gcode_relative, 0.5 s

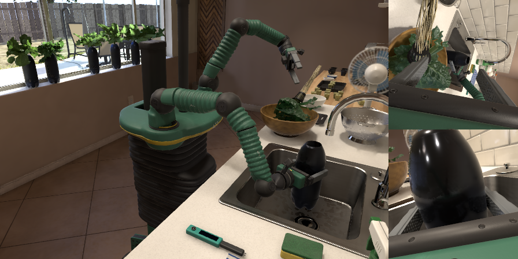R 659 -35 15, 41 91 -2, 91 -41 0, 102. L 466 394 281, 54 -66 -52, 13 -54 83, 96. Base. Camera 785 -1121 588, -48 79 -39, 85 53 1

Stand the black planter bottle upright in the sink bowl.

T1 G91 G1 X-0.5 Y-0.2 Z-4.8 A0.0 B0.0 C0.0 S92.5
